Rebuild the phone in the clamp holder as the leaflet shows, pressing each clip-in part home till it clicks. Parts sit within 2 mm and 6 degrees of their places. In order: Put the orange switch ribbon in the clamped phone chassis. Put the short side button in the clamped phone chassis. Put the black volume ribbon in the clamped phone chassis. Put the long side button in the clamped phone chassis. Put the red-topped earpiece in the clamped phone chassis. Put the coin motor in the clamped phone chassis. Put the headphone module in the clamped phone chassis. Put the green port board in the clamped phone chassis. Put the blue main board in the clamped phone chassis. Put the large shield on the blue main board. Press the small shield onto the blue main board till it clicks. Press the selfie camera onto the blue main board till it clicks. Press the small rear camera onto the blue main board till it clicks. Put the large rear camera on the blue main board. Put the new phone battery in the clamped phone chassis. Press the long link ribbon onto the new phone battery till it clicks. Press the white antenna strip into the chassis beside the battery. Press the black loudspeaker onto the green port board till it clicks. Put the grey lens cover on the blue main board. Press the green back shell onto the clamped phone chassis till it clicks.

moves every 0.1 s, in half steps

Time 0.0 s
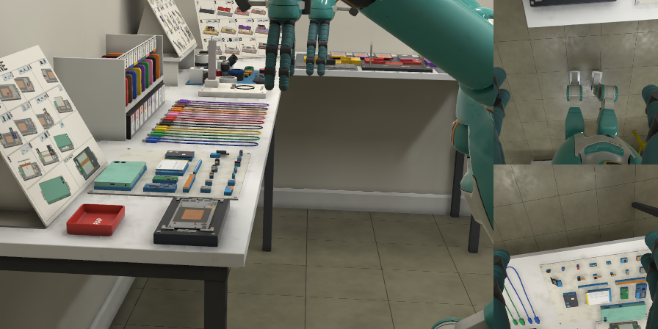C515 R541558687500600500481500402126t500425646i512574647m488574647e598514732 L518550595500600501519500598126t500575645i512426647m488426647e539505525

hold
B504500501
B516498505
B530497510
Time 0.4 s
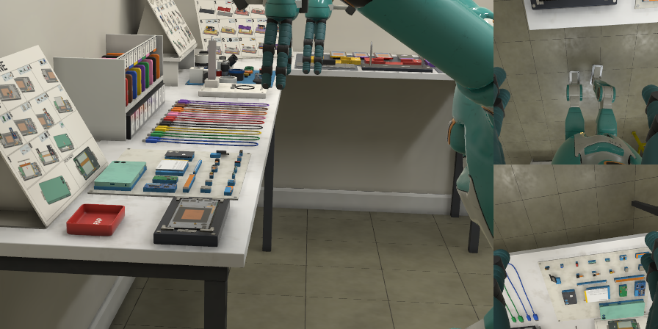C515 R537558687499600500482500402126t500425646i512574647m488574647e595514732 L515549595499600501518499598126t500575645i512426647m488426647e536505525

B543496515
B553495518
B557495519
B556495518
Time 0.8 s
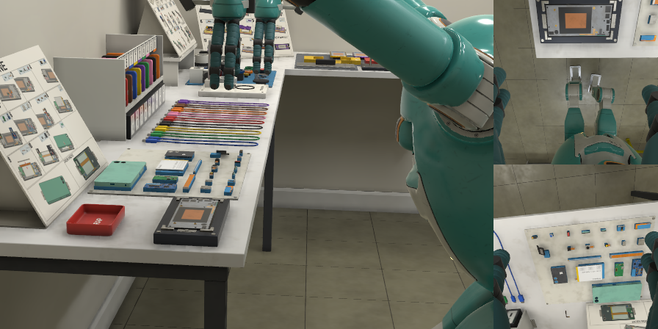C515 R512558688500600500487500401126t500425646i512574647m488574647e567514736 L495550595499600501513500599126t500575645i512426647m488426647e520505526

B551495517
B542496514
B529498510
B513499505
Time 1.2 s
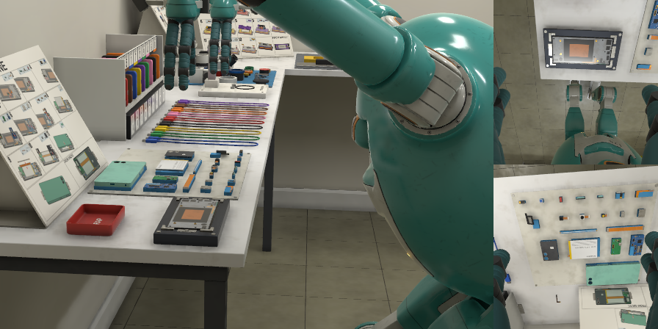C515 R489559687500600500491500400126t500425646i512574647m488574647e543514737 L475550594500600500509500600126t500575645i512426647m488426647e505505526

hold
hold
hold
hold
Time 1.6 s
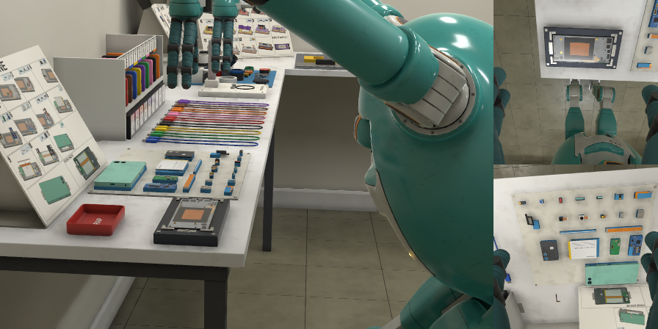C515 R490558687500600500491500400126t500425646i512574647m488574647e543514737 L477550594499600500509500600126t500575645i512426647m488426647e505505526

hold
hold
hold
hold
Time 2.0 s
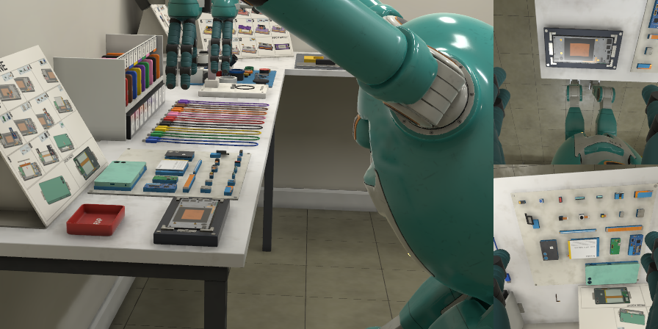C515 R490558687500600500491500400126t500425646i512574647m488574647e543514737 L476550594500600500509500600126t500575645i512426647m488426647e505505526

hold
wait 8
Rt500501500i500499500m500499500 L501500497
Rt500510500i500490500m500490500 L502500495
Rt500512500i500488500m500488500 L506500489
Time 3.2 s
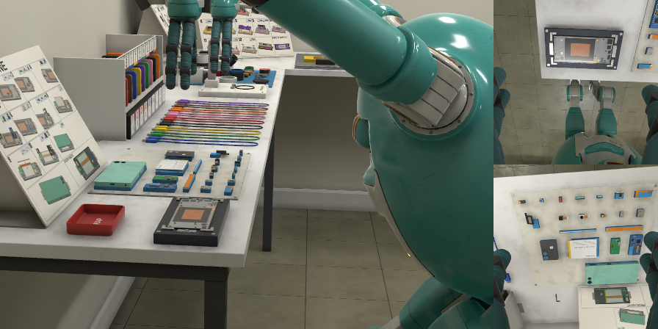C515 R490558687500600500491500400126t500426646i512573647m488573647e542514737 L476550593500600500508500600126t500575645i512426647m488426647e505506525

Rt500511499i500489499m500489499 L508500483
Rt500508499i500490499m500490499 L511500477
Rt500506500i500489500m500489500 L511500473
Rt500506500i500488500m500488500 L513500472
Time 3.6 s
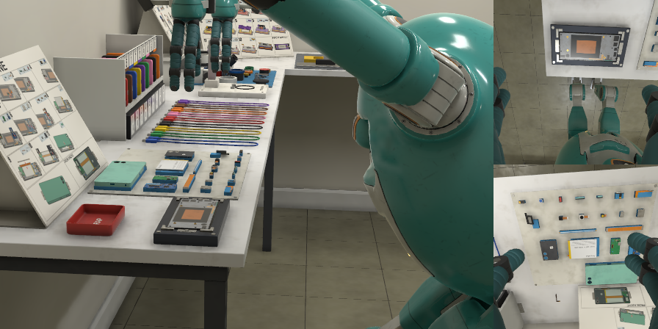C515 R490558687500600500491500400097t500441645i512555646m488555646e542514737 L479550588499600501509500600126t500575645i512426647m488426647e507506520

Rt500506500i500488499m500488499 L513500472
Rt500507500i500488494m500488494 L513500472
Rt500508500i500487489m500487489 L512500470
Rt500509500i500487486m500487486 L512500470
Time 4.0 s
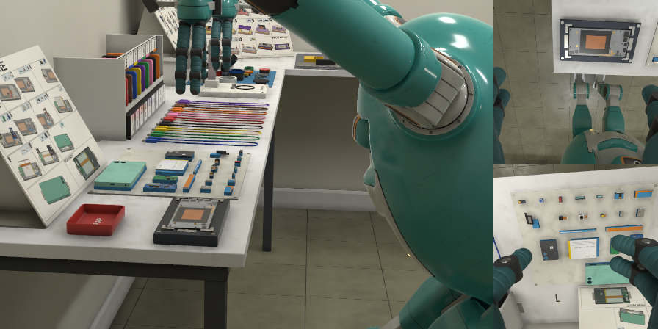C515 R490558687500600500491500400072t500449646i512539641m488539641e543514737 L481550582499600501509499600126t500575645i512426647m488426647e510507514

Rt500509496i500489490m500489490 L513500472
Rt500509492i500490495m500490495 L515498471
Rt500509488i500491498m500491498 L514498469
Rt500512487i500487499m500487499 L512500470
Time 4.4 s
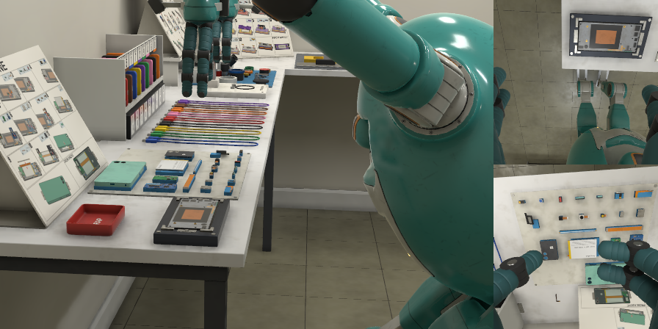C515 R490558687500600500491500400047t500462638i512525631m488525631e543514737 L485549575499600501509499600126t500575645i512426647m488426647e514509508

Rt500510491i500489499m500489499 L513500472
Rt500508496i500495500m500495500 L513500472e522502476
Rt500506499i500496500m500496500 L513500472e523502478
Rt500505500 L513500472e520506477
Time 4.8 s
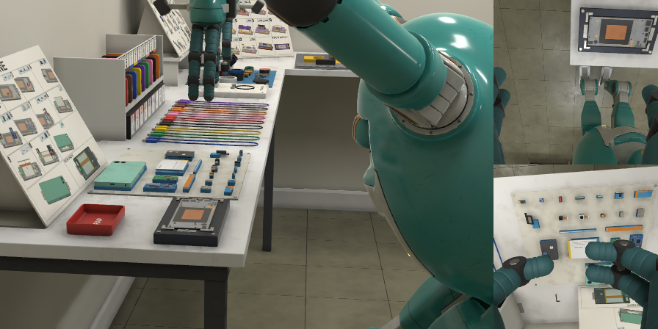C515 R490559687500600500491500400026t500473629i512516631m488516631e542514737 L487550569499600501509499600126t500575645i512426647m488426647e518510503

Rt500508500 L512500470e520508477
L512500470
Rt500506500 L513500472
Rt500505500 L513498472
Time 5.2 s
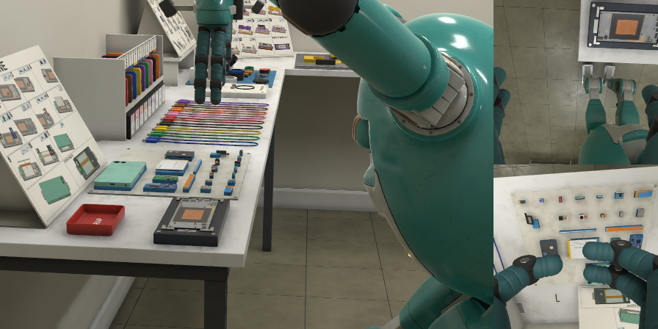C515 R490559687500600500491500400017t500480629i512514631m488514631e542514737 L490550563499600501509499600126t500575645i512426647m488426647e523512498

Rt500499500 L512500470
Rt500502499i500498499m500498499 L512500470
Rt500502500i500500501m500500501 L513500472
Rt500503499i500498499m500498499 L513500472
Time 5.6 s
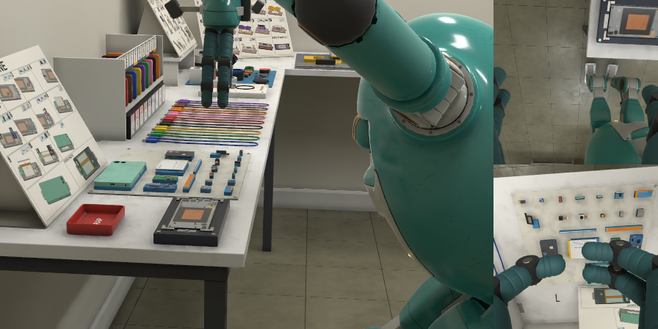C515 R490558687500600500491500400013t500483629i512513630m488513630e542514737 L493550556499600501509499600126t500575645i512426647m488426647e528514493

Rt500502500i500501500m500501500 L512500470
R501508493500498500500 L513500472
R502518486500496500500 L513500472
R502532472500494500500 L512498470
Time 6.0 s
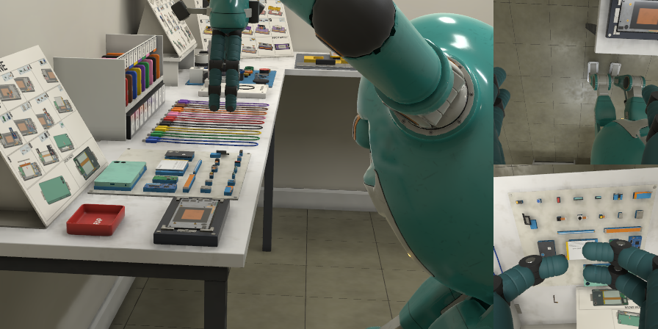C515 R490560686500600500493500400012t500485629i512514630m488514630e542514737 L496550550499600501509499600126t500575645i512426647m488426647e533517489

R505548458500490500500 L512498470
R506566442500486500500 L513500472
R507580430500482500500 L515500471
R509586425500482500500e447508467 L512500470
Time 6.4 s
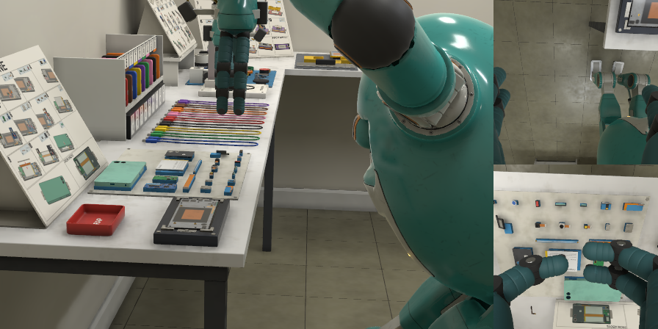C515 R491574674500600500503500400012t500485629i512514630m488514630e534516733 L499549543499600501509499600126t500575645i512426647m488426647e538520486

R509586425500482500500e444506460 L512500470
R509586425500482500500 L512500470
R509586425498482501500 L513500472
R509578425498480501500 L513500472
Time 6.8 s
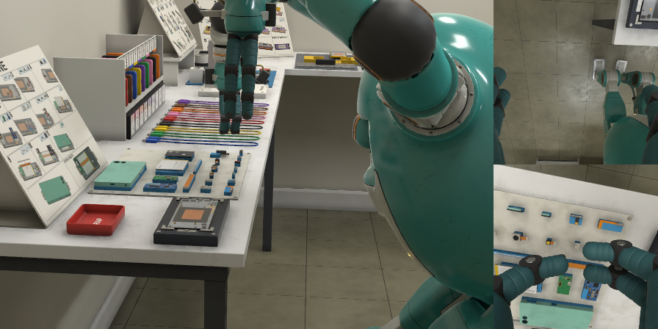C515 R493591659500600501515501401012t500485629i512514630m488514630e521519723 L501550537499600501509499600126t500575645i512426647m488426647e543523483

R510568427500482500500 L513500472
R508554437500484500500 L512500470
R506542451498488501500 L512500470
R503532468498492501500e478510473 L515500471
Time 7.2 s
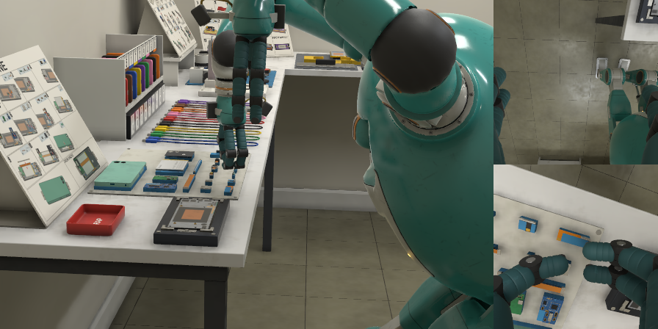C515 R495605643500600500528500404012t500485629i512514630m488514630e509524712 L504550530499600501509499600126t500575645i512426647m488426647e549526480

R500526482e486506480 L514500474
R500520491 L510500475e527502496
R502518499 L509500481e525498497
R501512502 L507500486e517496499
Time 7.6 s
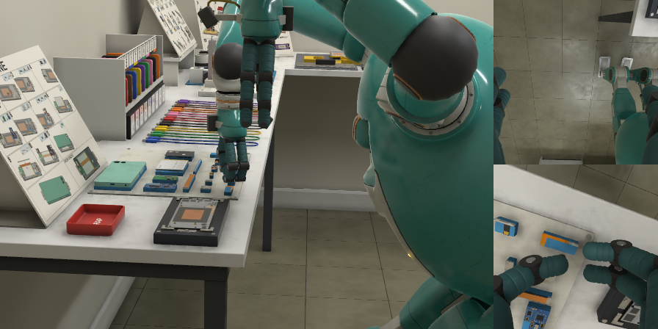C515 R495610640500600500530500405012t500485629i512514630m488514630e507526708 L507550525499600501509499600126t500575645i512426647m488426647e554527479

R500508500 L503498492e509498500
R500506500500498500500
R500502500
hold
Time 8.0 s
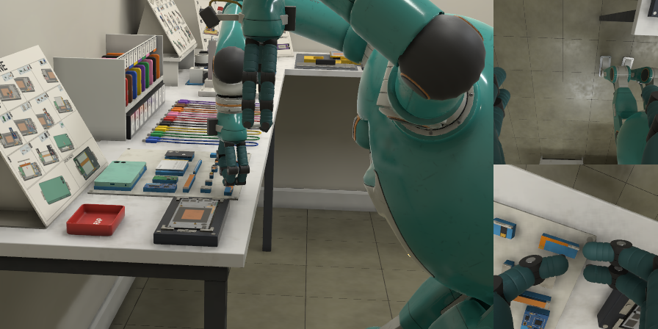C515 R495612640500600500531500405012t500485629i512514630m488514630e507527708 L507549524499600501509499600126t500575645i512426647m488426647e556527479

hold
R498504501
R496508502499502498500
R498510501
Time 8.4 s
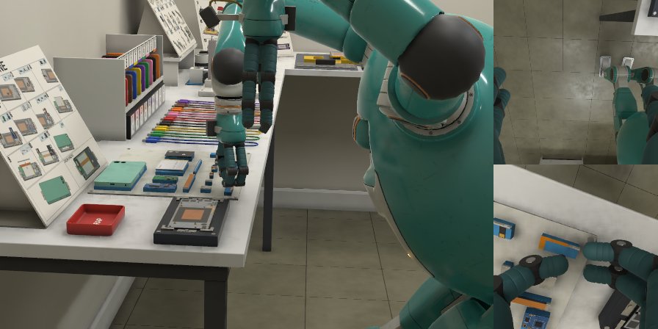C515 R494613641501600500530500405012t500485629i512514630m488514630e507527708 L507549524499600501509500600126t500575645i512426647m488426647e556527479

R498510501
R498510501
R498510501498502501500
R500510500
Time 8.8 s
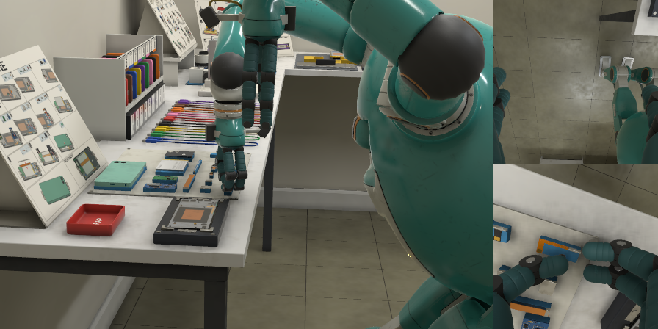C515 R494615641501600499529499404012t500485629i512514630m488514630e506529709 L507550524499600501509500600126t500575645i512426647m488426647e556527479

R500508500500500500500
hold
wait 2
Rt500505500i500495500m500495500
hold
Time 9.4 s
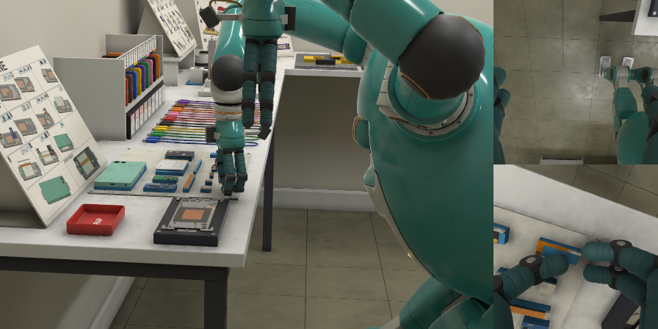C515 R494616641501600499529499404010t500486629i512513630m488513630e506529708 L507549524499600501509500600126t500575645i512426647m488426647e556527479

Ri500495500m500495500
Rt500503500i500495500m500495500
Rt500503500i500495500m500495500
Rt500503500i500496500m500496500
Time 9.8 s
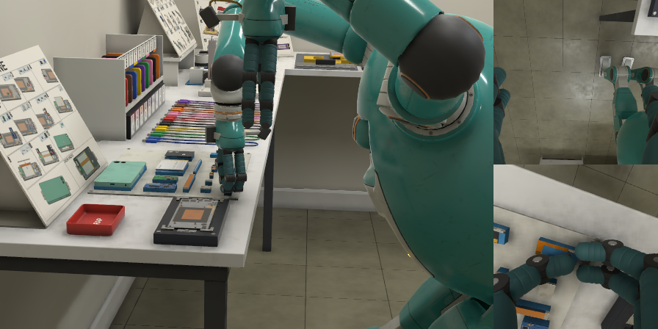C515 R494616641501600499529499404000t500491629i512507631m488507631e506529708 L507549524499600501509500600126t500575645i512426647m488426647e556527479

Rt500504500i500497500m500497500
Rt500500499i500499499m500499499
Rt500501499i500498499m500499499
Rm500499499
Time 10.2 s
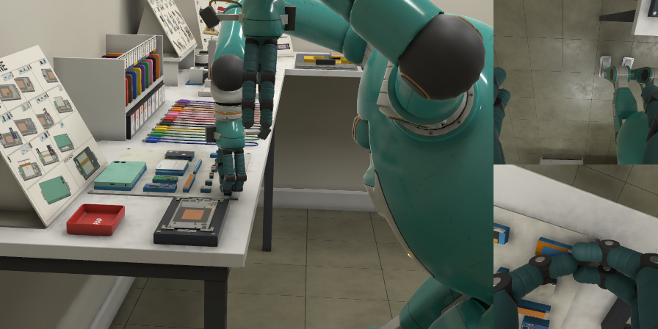C515 R494616641501600499529499404000t500492629i512505630m488504630e506529708 L507549524499600501509500600126t500575645i512426647m488426647e556527479

Rm500499500
R500498500
R500492500
R500484496
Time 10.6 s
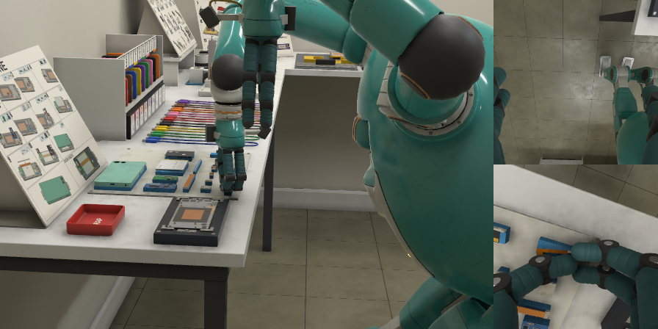C515 R494615641501600499529499404000t500492629i512505630m488504630e506529709 L507549524499600501509500600126t500575645i512426647m488426647e556527479

R498480486
R493474470500502500500
R490468451500504500500
R487470431500504500500
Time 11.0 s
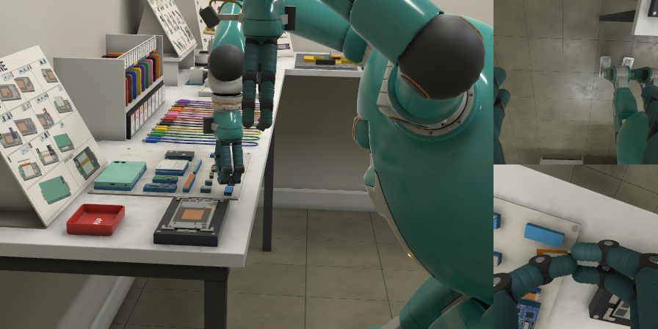C515 R493609635501600499528499404000t500492629i512505630m488504630e505526704 L507549524499600500509500600126t500575645i512426647m488426647e555527479

R484476410500506500500e474488415
R483486398500508500500e474492402
R483494393500508500500
R484502404498506501500
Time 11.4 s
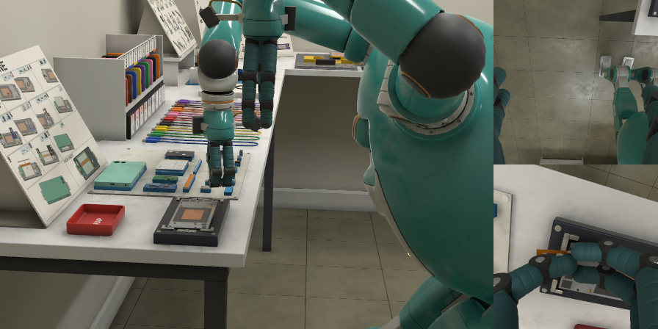C515 R490606616501600499523499403000t500492629i512504630m488504630e499525683 L507549524499600500509500600126t500575645i512426647m488426647e556526479

R486506423499504503500
R490510445499504503500
R494514463
R498516481
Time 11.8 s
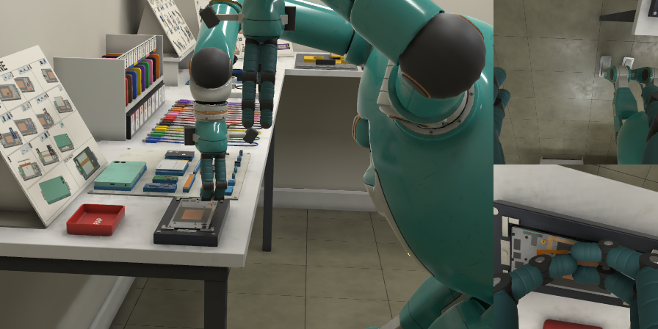C515 R487608600501600499520499402000t500492629i512504630m488504630e497529670 L507550524499600500509500600126t500575645i512426647m488426647e556526479

R499512494500500500500
R500506500
hold
hold
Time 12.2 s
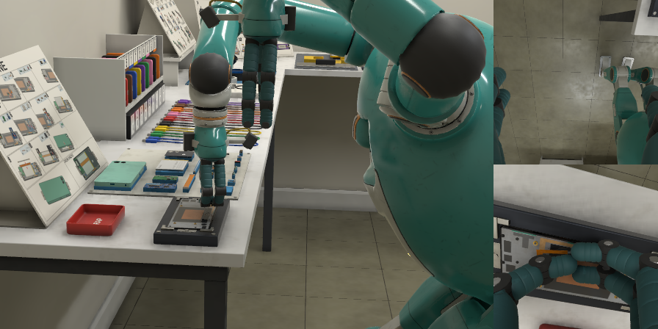C515 R487609599501600499520499402000t500492629i512504630m488504630e497530669 L507549524499600501509500600126t500575645i512426647m488426647e556526479

hold
R498502501500508500500
R498504501499516498500
R498506501499514498500
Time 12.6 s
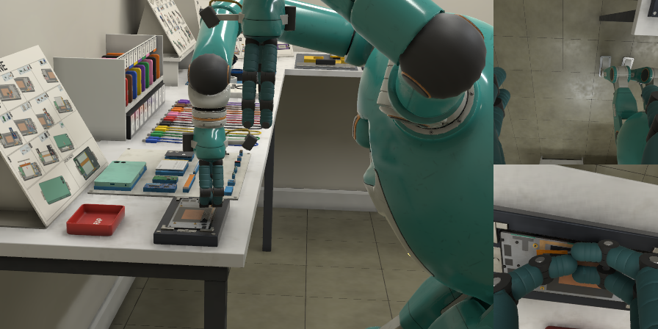C515 R486610599501600499513499401000t500492629i512504630m488504630e497530670 L507549524499600501509500600126t500575645i512426647m488426647e556526479

R499506503500510500500
R500506500500510500500
R500506500500508500500e502494499
R500508500499506498500e507476490
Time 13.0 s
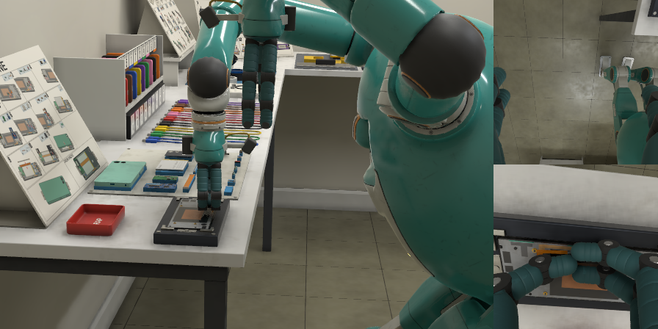C515 R486612600502600499506499400000t500492629i512504630m488504630e497530669 L507550524499600501509500600126t500575645i512426647m488426647e556527479

R498506501500506500500e509468482
Re508474489
R501504502500502500500
hold
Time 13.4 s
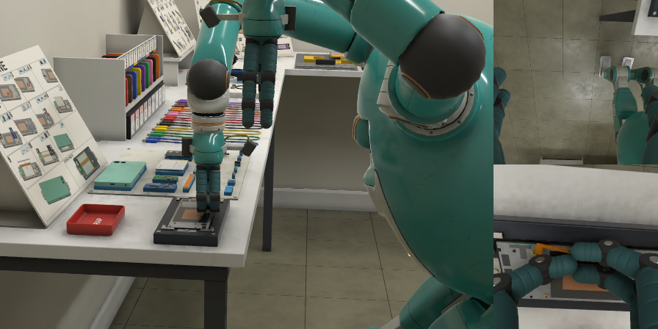C515 R486612600502600499504499400000t500492629i512505630m488504630e498525667 L507549524499600501509500600126t500575645i512426647m488426647e556527479

hold
hold
R502500499500482500500
R501500497500468500500
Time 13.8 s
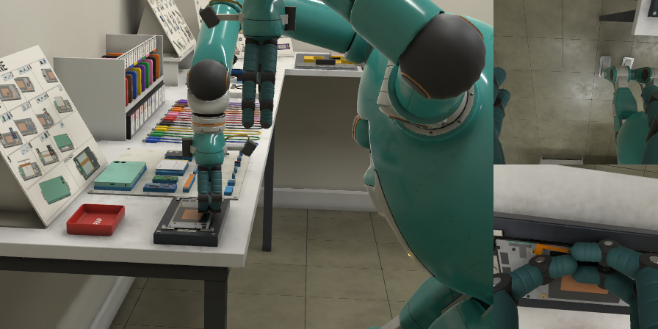C515 R487613600502600499512499401000t500493629i512505630m488504630e498525667 L507549524499600501509500600126t500575645i512426647m488426647e556527479

R502500499500476500500
hold
R500500500
hold
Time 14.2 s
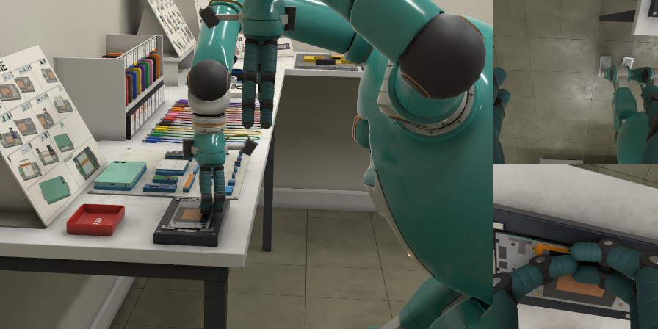C515 R487613599502600499519499402000t500493629i512505630m488504630e498526667 L507549524499600501509500600126t500575645i512426647m488426647e556527479

hold
hold
R499500498499502498500
hold
hold
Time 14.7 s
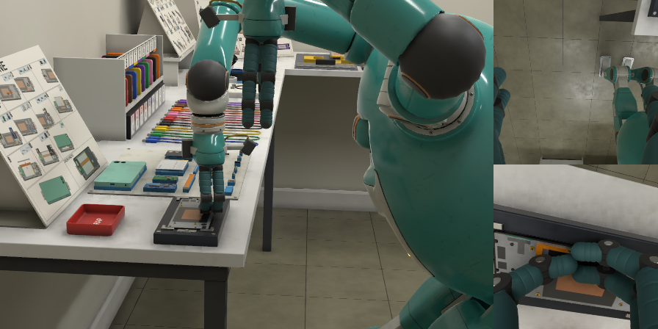C515 R487613599503600498518498402000t500493629i512505630m488504630e498526667 L507549524499600501509500600126t500575645i512426647m488426647e556527479

hold
R500502500
R500506500
R500508500
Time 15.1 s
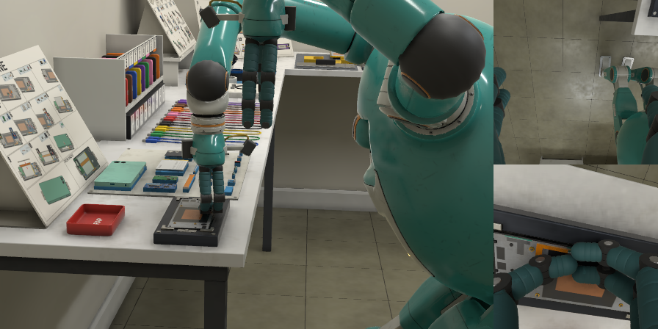C515 R487613599502600498518498402000t500493629i512505630m488504630e498526667 L507549524499600501509500600126t500575645i512426647m488426647e556527479

hold
R500506500
hold
R500502500
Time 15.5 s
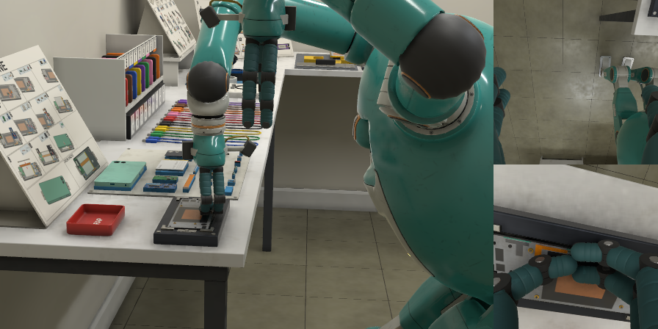C515 R487613599502600498518498402000t500492629i512504630m488504630e498527667 L507549524499600501509500600126t500575645i512426647m488426647e556527479

R500500500
hold
hold
R500500500t500501500i500500501m500501500
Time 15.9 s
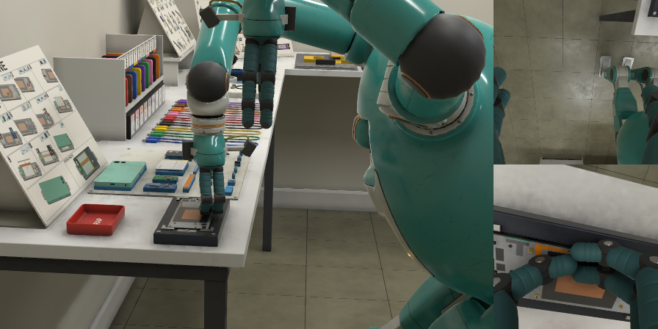C515 R487613599503600498518498402000t500492629i512504630m488504630e498527667 L507549524499600501509500600126t500575645i512426647m488426647e556527479

Rt500497500i500504500m500504500
Rt500494501i500508501m500509501
Rt500493501i500509501m500509501
hold
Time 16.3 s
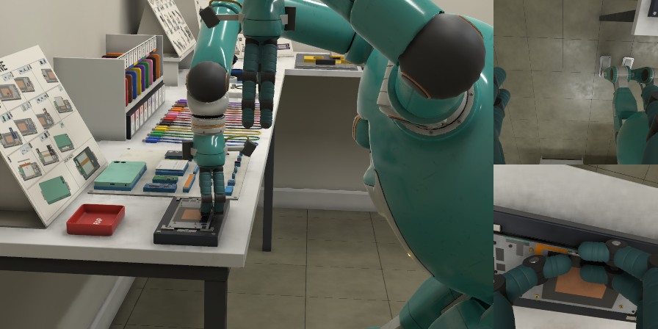C515 R487613599503600498518498402008t500487630i512512631m488512631e498527667 L507549524499600501509500600126t500575645i512426647m488426647e556527479

Rm500503500
Ri500502500
hold
R500498500
hold
R500494500
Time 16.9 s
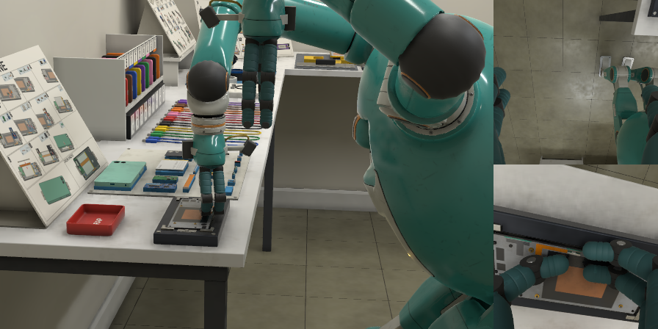C515 R487613599503600498518498402012t500485630i512514631m488514631e498526667 L507549524499600501509500600126t500575645i512426647m488426647e556527479

R498490501
R500486504
R501480513500496500500
R503476525500490500500
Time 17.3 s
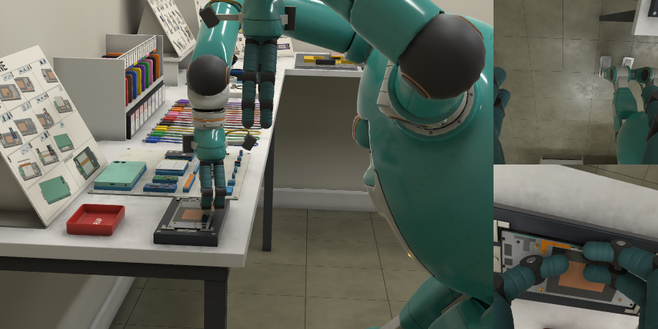C515 R487610600502600498520498402012t500485630i512514631m488514631e498525669 L507550524499600501509500600126t500575645i512426647m488426647e556527479

R503474540500484500500
R506480555500478500500
R509490571500472500500
R510498582500468500500
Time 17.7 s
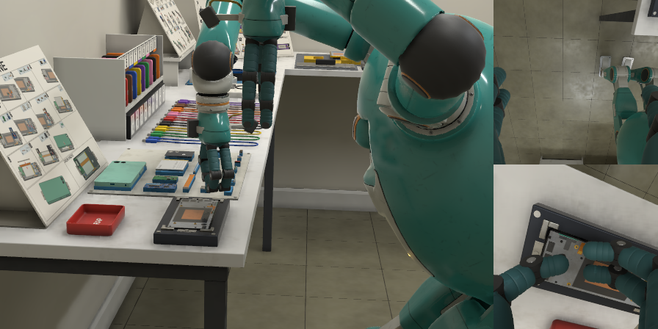C515 R488606612502600498535498407012t500485630i512514631m488514631e500521681 L507550524499600501509499600126t500575645i512426647m488426647e556527479

R510500583500468500500
R510500583500468500500
R510498583500466500500
R510500583503466501500e530496579
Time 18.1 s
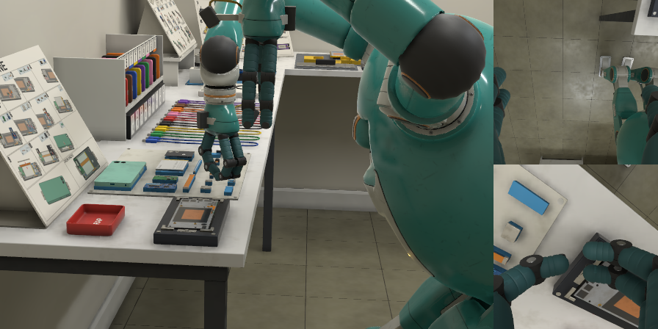C515 R491605631501600498558498419012t500485630i512514631m488514631e505521700 L507550524499600501509499600126t500575645i512426647m488426647e556527479

R510500583503468501500e534496572
R509500584502466499500e539500574
R511500585500466500500e546502574
R511504585500468500500
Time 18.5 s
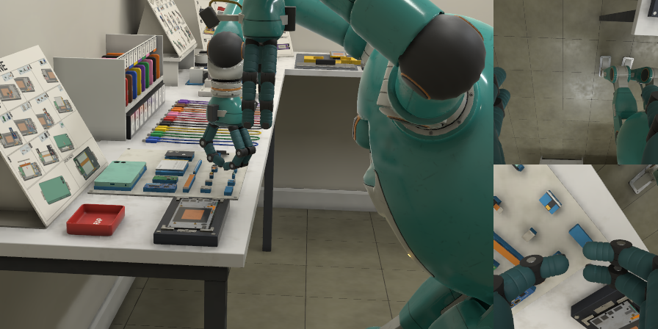C515 R493606649501600499577499436012t500485630i512514631m488514631e513521716 L507550524499600501509499600126t500575645i512426647m488426647e556527479

R510508583502468499500
R509516575502470499500
R507522563500474500500
R506522546500480500500
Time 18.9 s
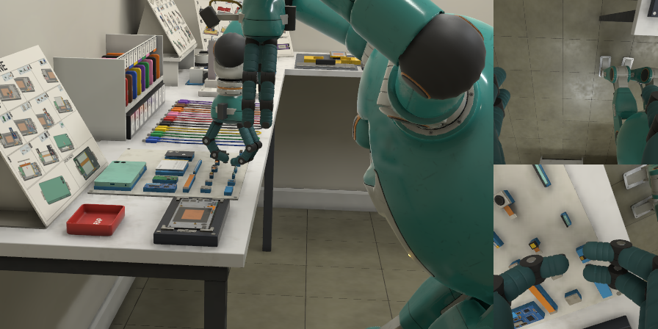C515 R495608664501600499588499452012t500485630i512514631m488514631e524525729 L507549524499600501509499600126t500575645i512426647m488426647e556527479

R505520529500488500500
R502516514
R501512506502498499500
R498506501
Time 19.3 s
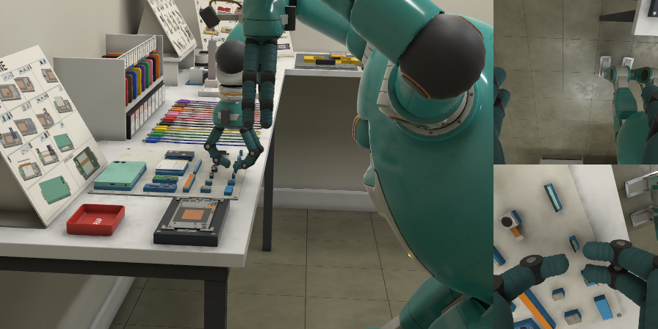C515 R496612670501600499592499460012t500485630i512514631m488514631e526527732 L507549524499600501509500600126t500575645i512426647m488426647e556527479

hold
hold
hold
R500504500500502500500
R500508500501504502500
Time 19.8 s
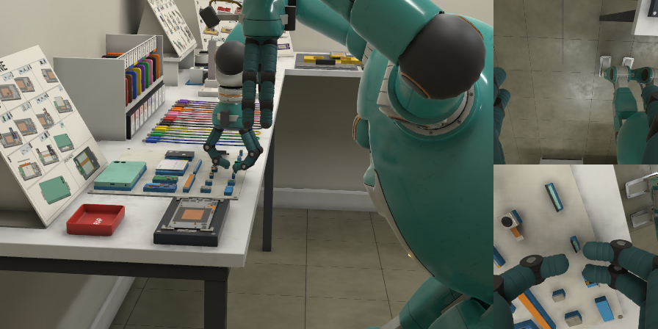C515 R496613670501600500591499459012t500485630i512514631m488514631e525527732 L507549524499600501509500600126t500575645i512426647m488426647e556527479

R500512500
R502512499500502500500
R500510500
R500508500
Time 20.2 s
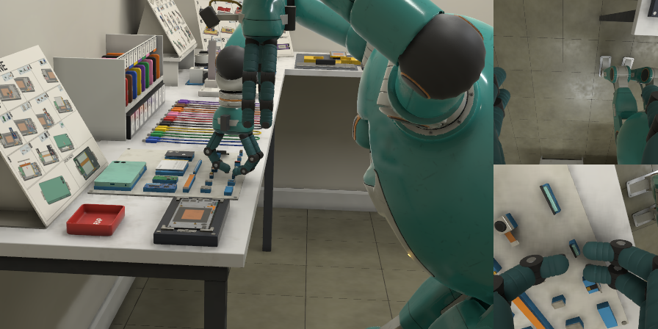C515 R496615670500600500591499458012t500485630i512514631m488514631e525528731 L507549524499600501509500600126t500575645i512426647m488426647e556527479

R500506500
hold
hold
hold
Rt500506500i500495500m500495500
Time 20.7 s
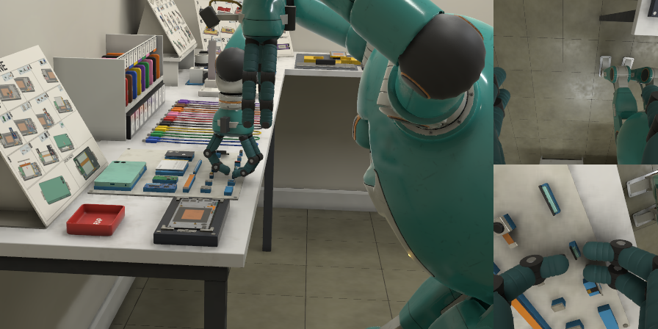C515 R496616670501600500591499458011t500485630i512514631m488514631e524528731 L507549524499600501509500600126t500575645i512426647m488426647e556527479

hold
Ri500495500m500495500
Rt500504500i500494500m500495500
Rt500504500i500495500m500495500
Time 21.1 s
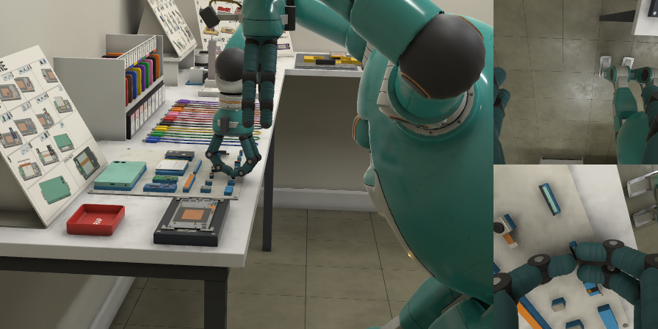C515 R496616670501600500591499458000t500492630i512508631m488507631e524528731 L507549524499600501509500600126t500575645i512426647m488426647e556527479

Rt500500499i500499499m500499499
Rt500500498i500498498m500500499
hold
Rt500502499i500497499m500498500
